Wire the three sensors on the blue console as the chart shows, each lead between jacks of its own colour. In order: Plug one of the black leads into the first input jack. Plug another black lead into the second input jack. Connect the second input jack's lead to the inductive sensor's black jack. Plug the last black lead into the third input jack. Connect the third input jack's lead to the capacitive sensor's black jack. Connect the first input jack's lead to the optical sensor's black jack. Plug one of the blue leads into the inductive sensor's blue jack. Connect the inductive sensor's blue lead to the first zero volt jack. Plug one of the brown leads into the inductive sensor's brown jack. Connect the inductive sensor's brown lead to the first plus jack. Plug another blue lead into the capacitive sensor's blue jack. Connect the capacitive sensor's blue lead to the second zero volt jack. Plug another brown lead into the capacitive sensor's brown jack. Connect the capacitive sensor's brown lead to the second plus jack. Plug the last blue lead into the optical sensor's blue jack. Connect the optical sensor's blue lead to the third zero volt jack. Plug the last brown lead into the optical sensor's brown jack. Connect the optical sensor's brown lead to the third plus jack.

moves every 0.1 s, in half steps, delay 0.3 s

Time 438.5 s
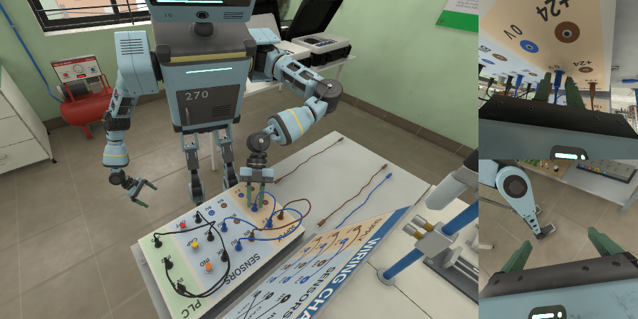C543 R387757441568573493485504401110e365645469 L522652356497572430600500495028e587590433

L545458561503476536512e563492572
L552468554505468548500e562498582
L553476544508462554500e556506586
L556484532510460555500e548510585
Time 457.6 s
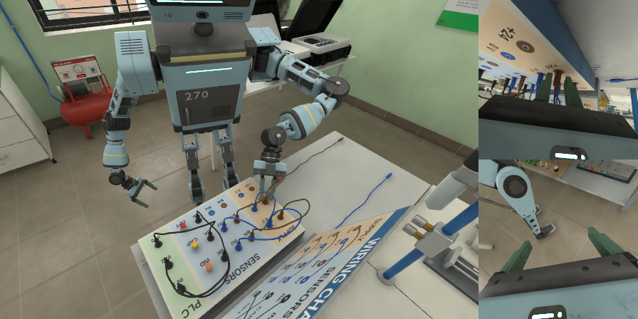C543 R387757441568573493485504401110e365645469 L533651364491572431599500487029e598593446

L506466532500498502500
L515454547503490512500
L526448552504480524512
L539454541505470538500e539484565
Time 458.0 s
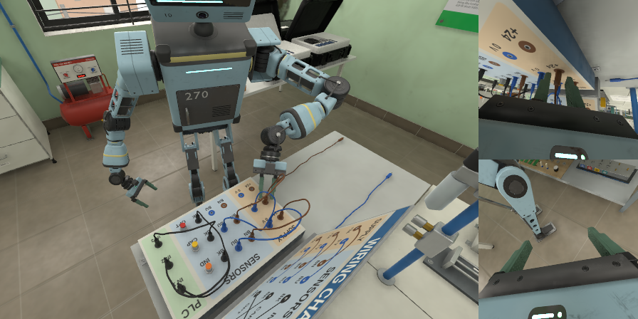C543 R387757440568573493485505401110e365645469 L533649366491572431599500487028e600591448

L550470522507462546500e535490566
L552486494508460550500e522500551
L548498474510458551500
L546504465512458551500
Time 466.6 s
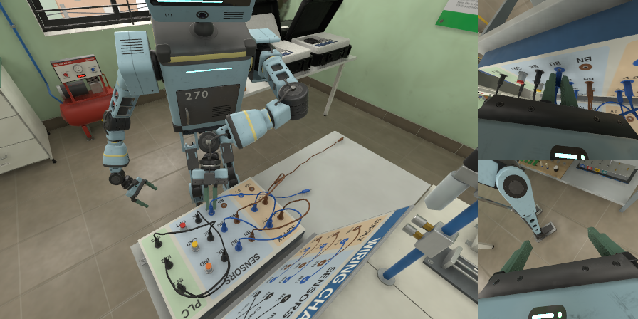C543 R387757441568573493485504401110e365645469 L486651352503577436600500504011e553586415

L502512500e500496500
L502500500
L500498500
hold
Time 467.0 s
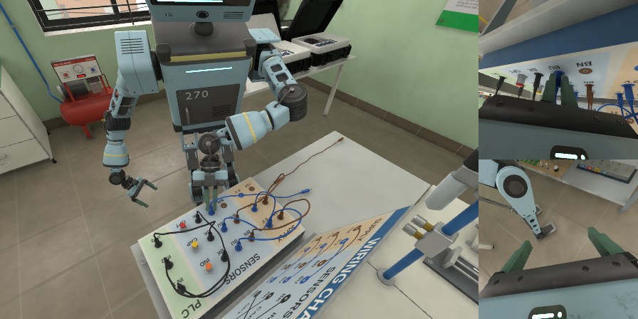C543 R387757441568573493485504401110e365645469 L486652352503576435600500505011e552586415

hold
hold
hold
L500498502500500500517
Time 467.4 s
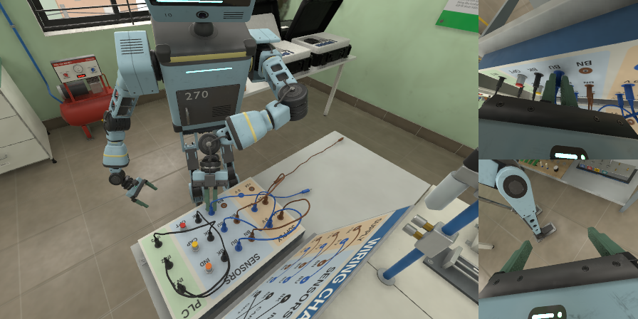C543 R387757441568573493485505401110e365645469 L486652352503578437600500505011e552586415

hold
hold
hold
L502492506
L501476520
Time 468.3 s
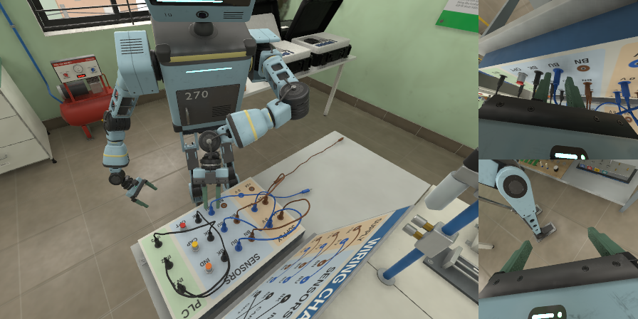C543 R387757441568573493485505401110e365645469 L486649355503578437600500505028e554584415

L598484583531522456500e546440523
L598488579537526455500e542446525
L594488575541528455500e534450524
L592490576543528457500e528458522
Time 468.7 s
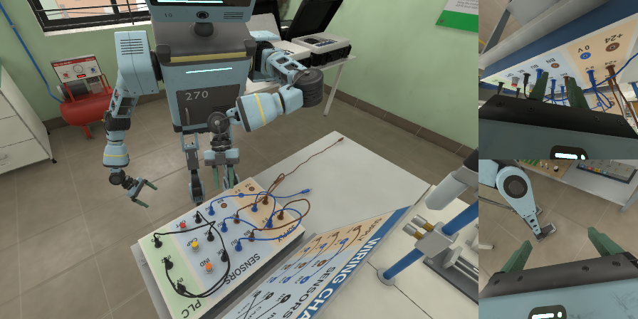C543 R387757441568573493485505401110e365645470 L499642370512582444598483495040e564573418

L591492566545528461500e526464522
L596496555548528464500e528472524
L601502539550528466500
L606510518552528470500
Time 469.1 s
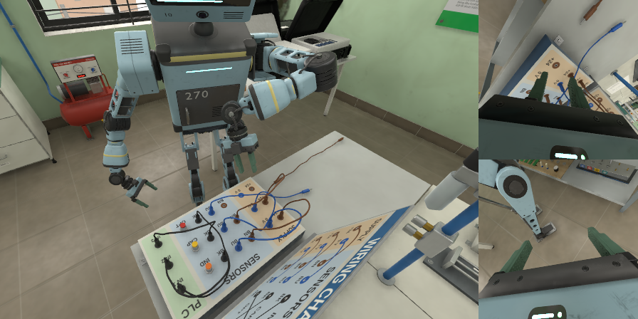C543 R387757441568573493485504401110e365645469 L519639387531588464584457467040e572562424

L606516498554528472500
L605518482554526476500
L604524474555524480500e498516494
L610528470555524482500e493522490
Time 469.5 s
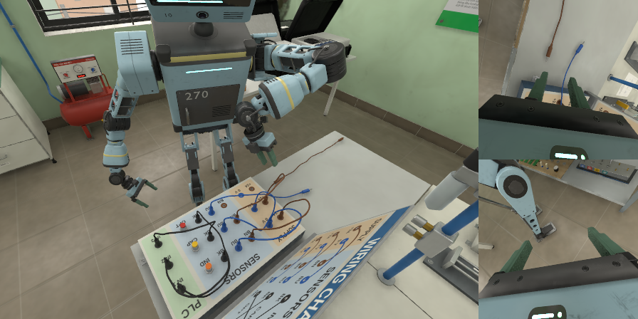C543 R387757441568573493485504401110e365645469 L541639395548587487562456435040e579559429

L602540471551522486500e489536485
L582556476543518491500e482550479
L555564484532512494500e478556478
L524558492514506497500e487550487
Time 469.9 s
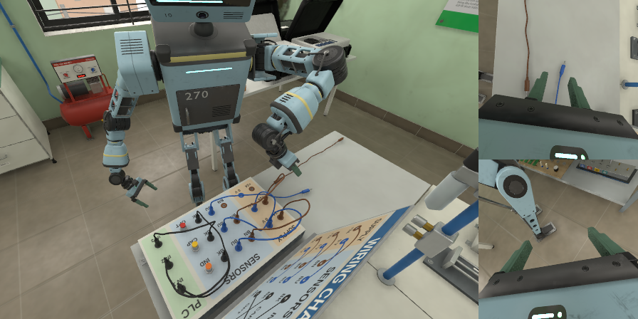C543 R387757441568573493485504401110e365645469 L564644390561578512542480412040e580562428

L504540498e496536494
L498518500e500520498
hold
hold
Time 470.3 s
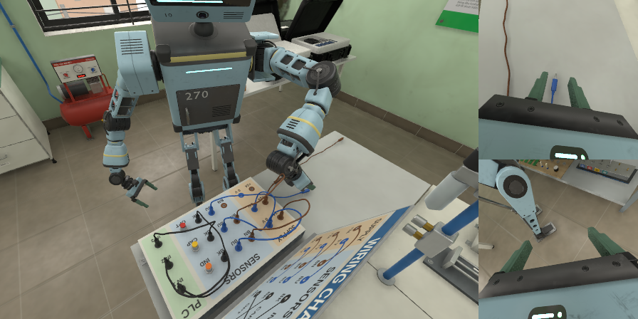C543 R387757441568573493485505401110e365645469 L577657386566571525534501406040e576573425

hold
L498520500500498500486
L498538502500496500500
L498542502
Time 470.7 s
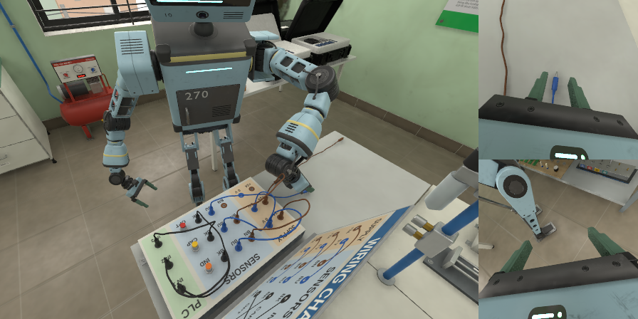C543 R387757441568573493485504401110e365645469 L577659386566571524534500406040e577575425

L500534500e500538502
L500522500e502532504
L500512500
L500508500500500500500
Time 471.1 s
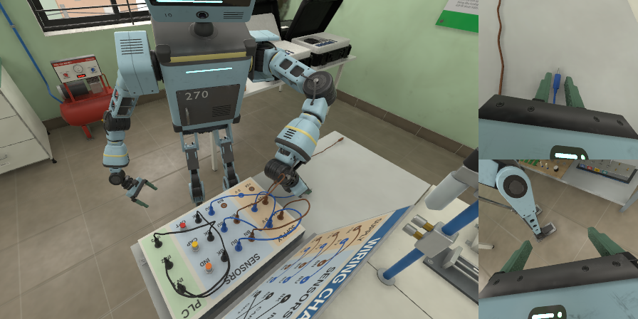C543 R387757441568573493485505401110e365645469 L576665387566571525536500407026e575580424

hold
L500508500500500500474
hold
hold
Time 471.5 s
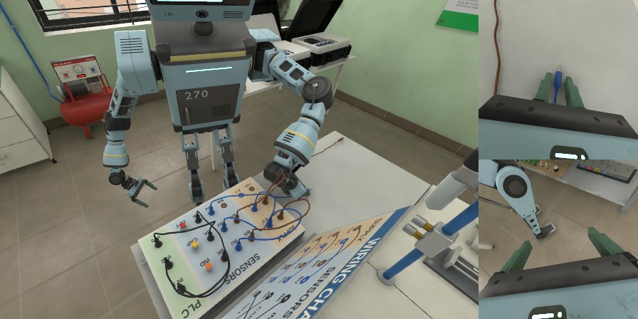C543 R387757441568573493485504401110e365645469 L576668387566570525536500407026e575584424

hold
hold
hold
L500486502
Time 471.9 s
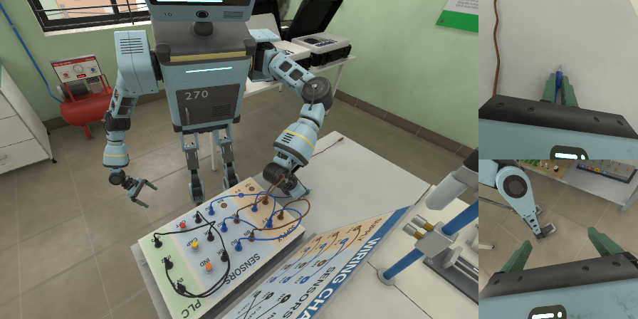C543 R387757441568573493485504401110e365645469 L576668386567570525536499407011e575584424

L498462504498500504500
L486436503482494505500
L466430506466490506500
L451442512453486509500
L439458514445482514500e536458529
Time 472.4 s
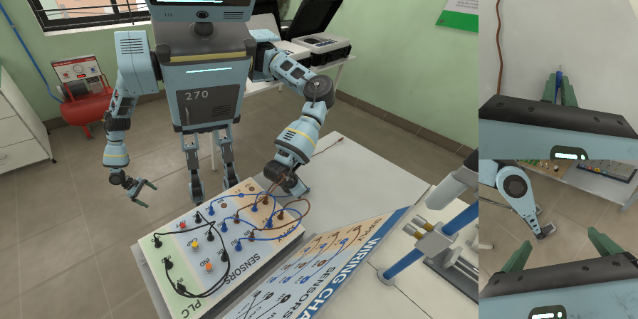C543 R387757441568573493485505401110e365645469 L576664387566571525536499407011e577581425

L435472515445480520500
L435478515445478522500
L437480515448476526500
L437484511450478528500
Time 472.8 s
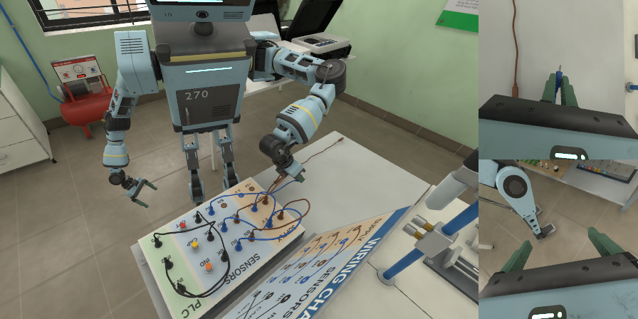C543 R387757441568573493485504401110e365645469 L566651389559581505546472416011e585571431

L436484507450478532500
L434484503452476534500
L434486497457476537500e511518511
L431488489457478541500e507522508
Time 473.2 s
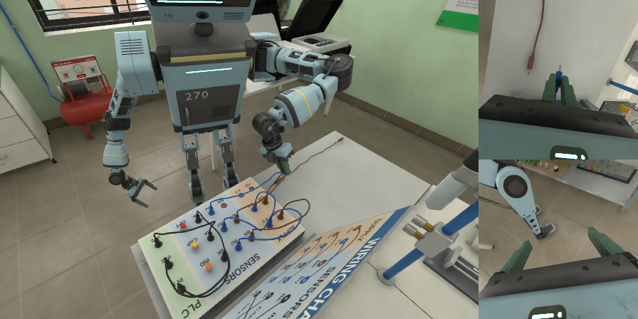C543 R387756441568573493485504401110e365645470 L552647392544587479565453440011e591570437

L428488481459480543500
L426490475461480545500
L423490463465480549500
L421492456467482548500e485550487
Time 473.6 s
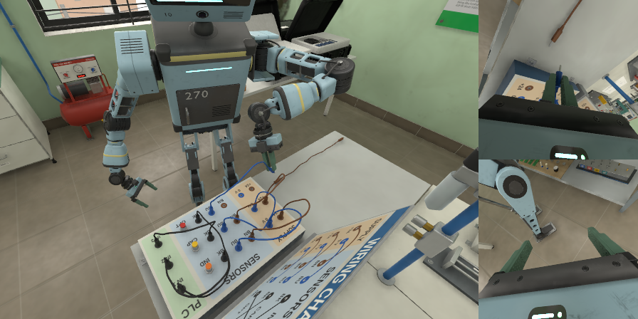C543 R387756440568573493485504401110e365645469 L538643391525586455586459469011e594574439

L424498445475486540500e472544476
L432506441482492529500e464540471
L456516445491496515500e468528476
L481520457e479516483
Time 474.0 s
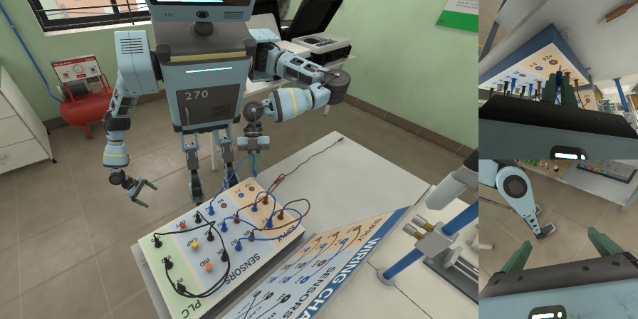C543 R387757441568573493485504401110e365645469 L521641384504576435599487491011e592584438

L494514476
hold
hold
hold
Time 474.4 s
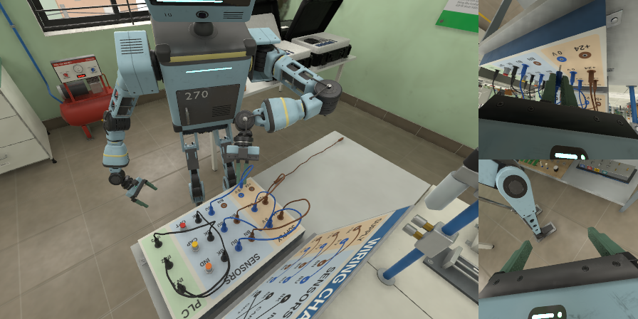C543 R387757440568573493485504401110e365645469 L510643373497571429600500496011e585590432

L504512498
L506522498
L504522498
L500516500
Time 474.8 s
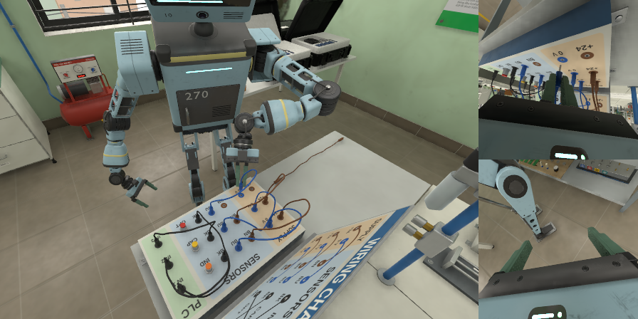C543 R387757441568573493485504401110e365645469 L510644372497571430600500495011e585591432

hold
L500504500
hold
hold
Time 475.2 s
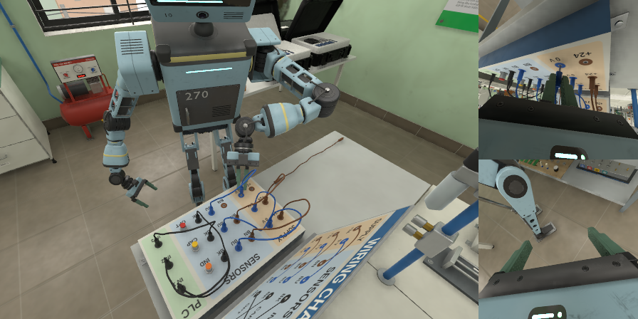C543 R387757441568573493485504401110e365645469 L511648371497571429600500495011e585594432

hold
L502512500502500500500
L502522500506500500500
L502530500
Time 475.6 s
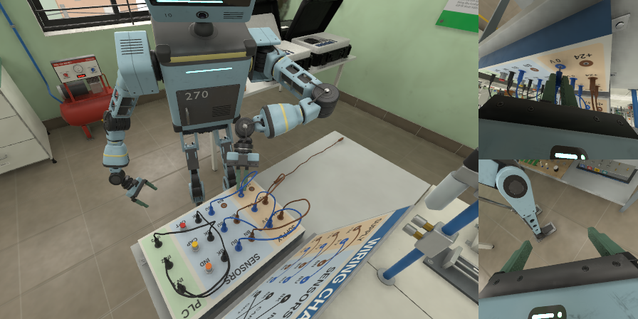C543 R387757441568573493485505401110e365645469 L511649371497571429600500495011e585594432

L500530500e496508498
L502530500
hold
L502510500
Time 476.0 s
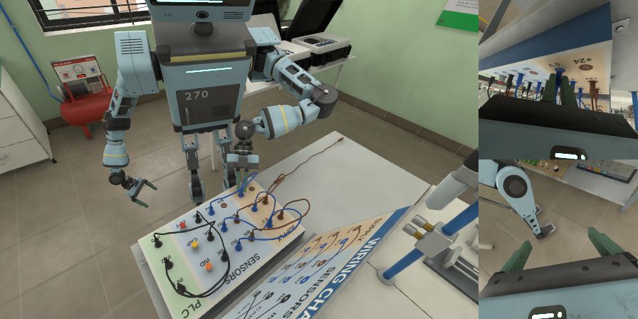C543 R387757441568573493485504401110e365645469 L511652371497571430600500495011e584595432

L502500500
L502498500
L500498500502500500500
hold
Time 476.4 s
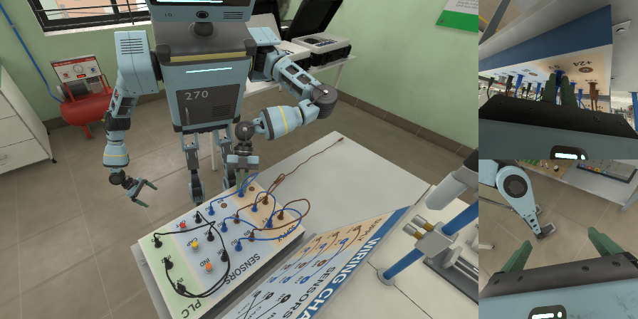C543 R387757441568573493485505401110e365645469 L511652371497572431600500495011e584595432

hold
L500498500500500500517
hold
hold
hold
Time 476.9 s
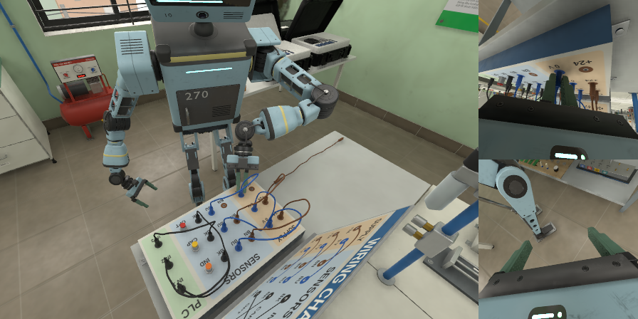C543 R387757441568573493485504401110e365645469 L511652371497573431600500495011e584594432

L503492510
L504476524
L511462539501496508500
L520458549503486520500e541486533
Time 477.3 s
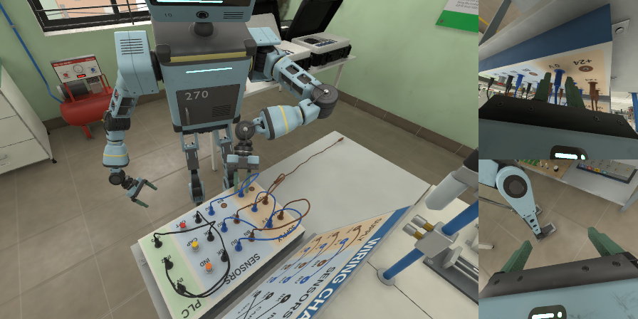C543 R387757441568573493485504401110e365645469 L511651371497572431600500495028e585594433

L530464550504476534512e550496549
L531474542507470546500e555510562
L531482538510466551500e551516570
L530484532512464553500e547516573
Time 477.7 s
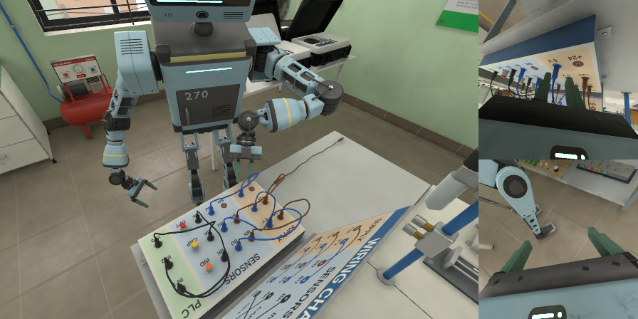C543 R387757441568573493485504401110e365645469 L513644379495573432600507500028e590592437

L528490528514464553500e541514571
L530494526516464553500e537510569
L532494524516464551500e533506572
L532498522518464551500e529504570
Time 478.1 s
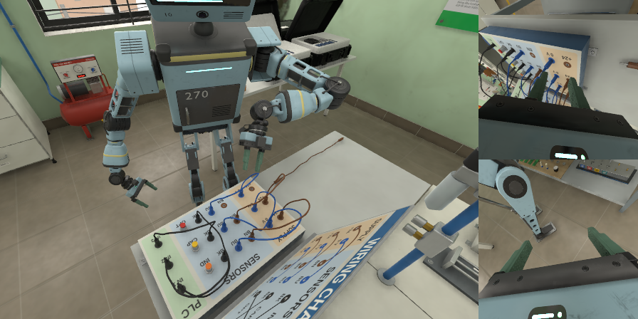C543 R387756440568573493485504401110e365645469 L520639387484573434587542525040e601594451

L531500518520464551500e525498568
L531504516522466551500
L533506514524464550500
L535510512526464548500
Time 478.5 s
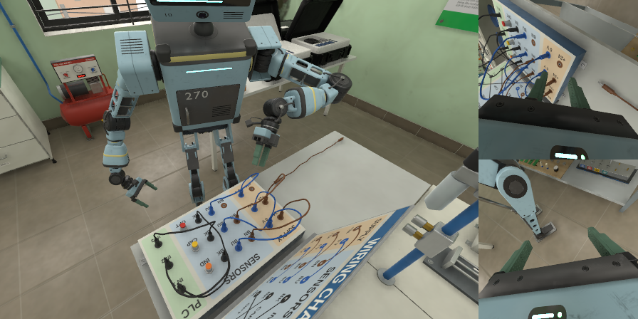C543 R387756441568573493485504401110e365645469 L527638392472573437555565552040e609596467

L535512510527466546500
L533514508529468546500
L534516506532466548500
L534520506531466546500
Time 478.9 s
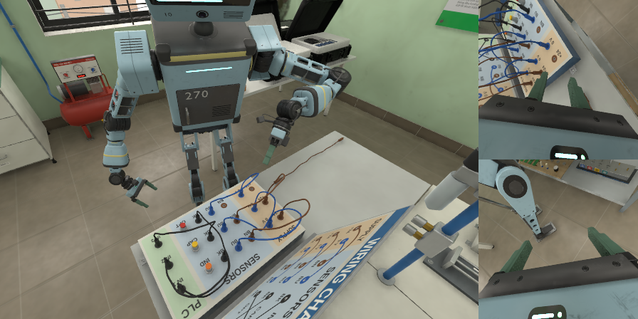C543 R387757441568573493485504401110e365645469 L534640396461571441512567573040e612595480

L535526508533468544500
L534530506535468544500
L530536504537470541500
L522544504535472538500
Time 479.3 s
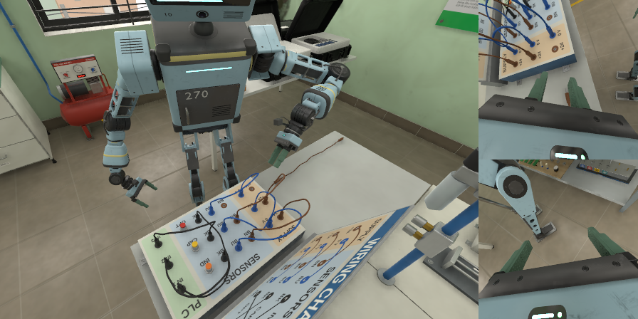C543 R387757441568573493485504401110e365645469 L543644397449568447467541585040e614594490

L514548503526480528500e498512496
L506548504513490513500
L500538502
hold
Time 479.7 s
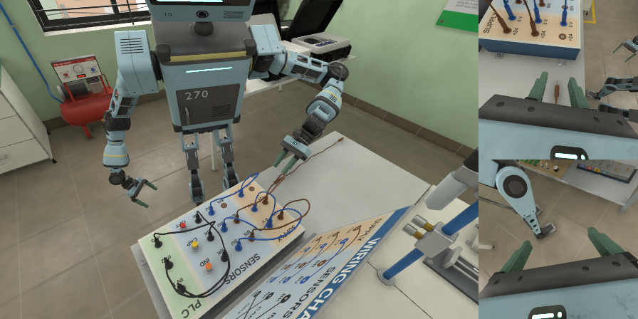C543 R387757441568573493485505401110e365645469 L548651398441565452443508582040e614595491

L500504500500500500500
hold
hold
L502518502500498500486
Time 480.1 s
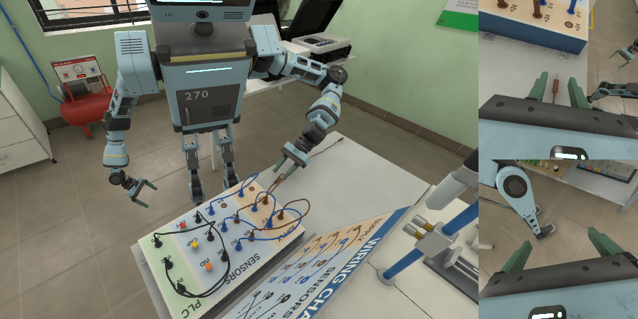C543 R387757441568573493485504401110e365645469 L549659398439564453439500580040e613598490

L502538504
L500542504
L498534502
L500522500500498498500
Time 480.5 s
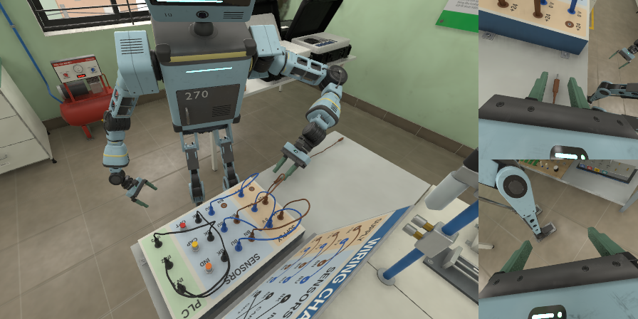C543 R387757441568573493485504401110e365645469 L549660399439564453439500579034e613598490

L500512500
L500506500502500500500
hold
hold
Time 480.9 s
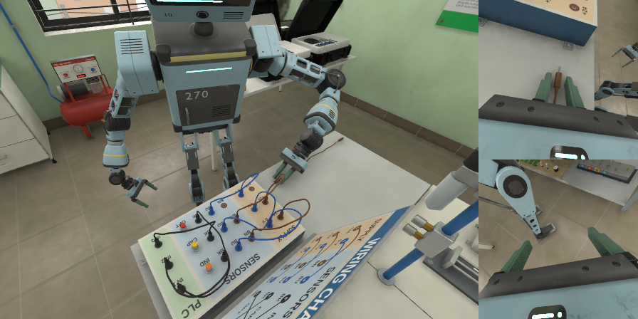C543 R387757441568573493485505401110e365645469 L549667399440564452438500579026e612601490

L500506500500500500474
hold
hold
hold
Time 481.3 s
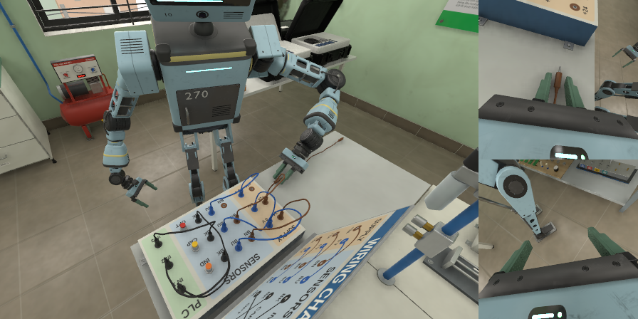C543 R387757441568573493485504401110e365645469 L549667399440564453438500579026e612601490

hold
hold
L498480502
L496454500500502496500
L490428495487510483500
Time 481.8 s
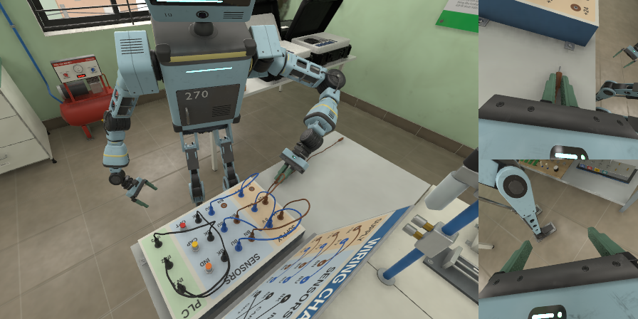C543 R387757441568573493485505401110e365645469 L549667399440564452438501578011e612601490

L477422492476520470500
L467432486471526458500
L457442481466530452500
L450458480468532450500
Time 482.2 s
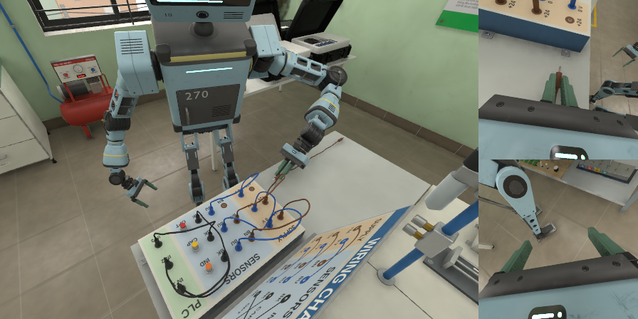C543 R387757441568573493485504401110e365645469 L548659399442565452441507580011e613598491

L448468478470534448500e489504435
L446478476472534448500e482506423
L448484476474534448500e476510418
L448490478478534445500e470508412
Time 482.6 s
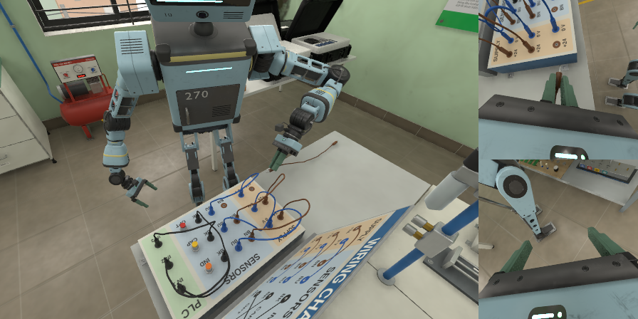C543 R387757441568573493485504401110e365645469 L538645395456572446473547584011e612596480

L448494478480534445500e461502407
L450494476482536445500
L450498476486536445500
L448498476490536445500
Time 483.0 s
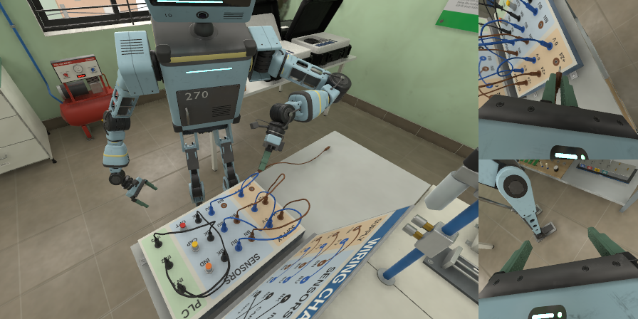C543 R387757441568573493485505401110e365645469 L528642390470576442511563577011e608597466

L446498476492538442500e429474403
L446498472494538442500e421464407
L444498470496538442500e411460412
L443498464498536444500e406460421
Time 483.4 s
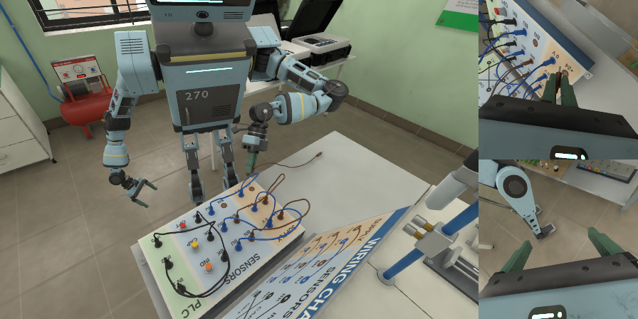C543 R387757441568573493485504401110e365645469 L517641385486578439556557560011e596596445

L442498452500534446500e401458429
L447502436503530454500e404464443
L458506425503524464500
L479516433503512480500
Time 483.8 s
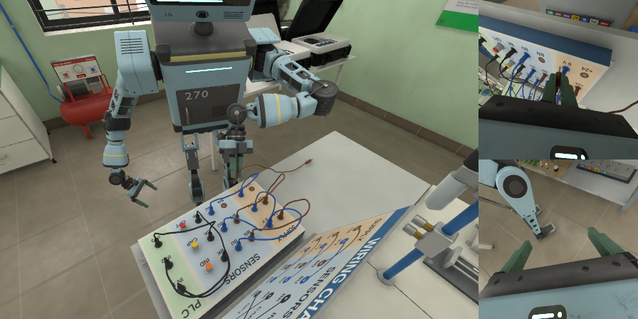C543 R387757441568573493485504401110e365645469 L504641378503578437589526537011e578587426

L498522450
L504518474
L503506492
hold
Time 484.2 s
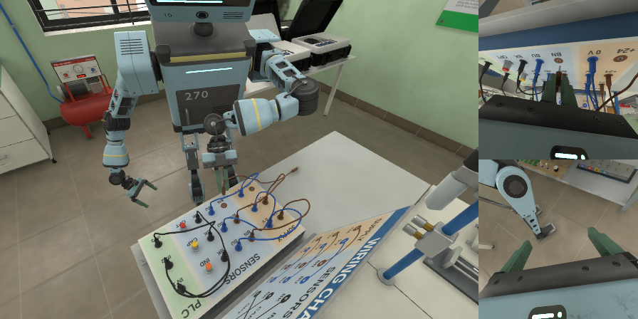C543 R387757441568573493485505401110e365645469 L495642363515577437598499522011e560583417

hold
hold
L498512502
L496522502
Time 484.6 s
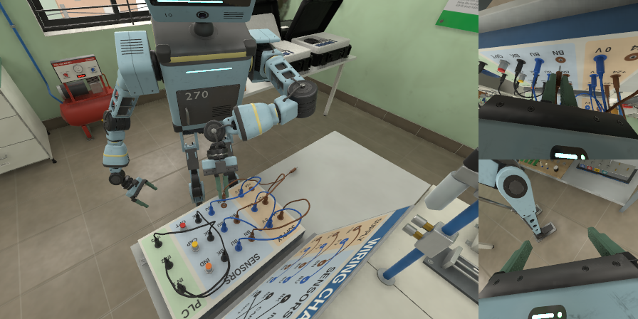C543 R387757441568573493485504401110e365645469 L496644360514577437598500522011e560584417

L498522502500502500500
L500516500
L500510500
Le498496498
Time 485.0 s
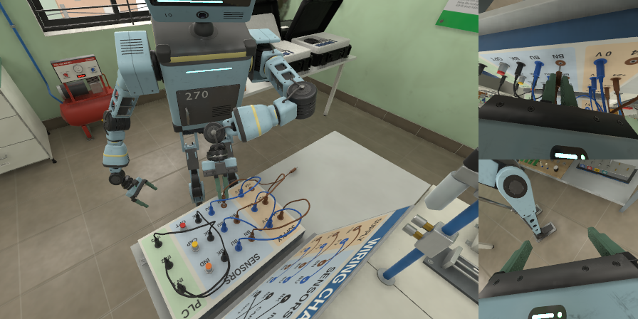C543 R387757441568573493485504401110e365645469 L495647360514577437598500522011e559586417

hold
hold
L500510500502500502500
L500520500504500502500
